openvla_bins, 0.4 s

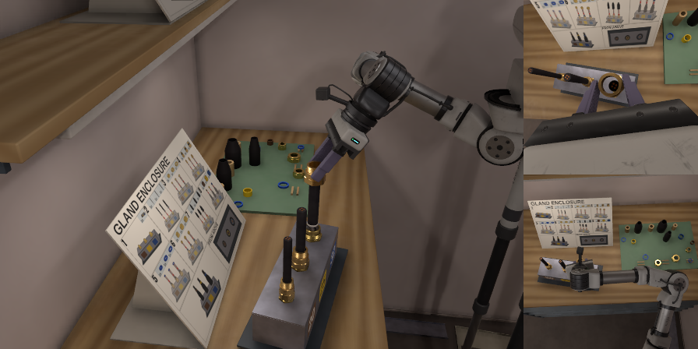R 112 -12 935, -56 73 38, -4 -49 87, 42. Base. Camera 708, -1 -87 -49

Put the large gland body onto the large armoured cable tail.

128 141 137 128 128 128 73 128 128 128
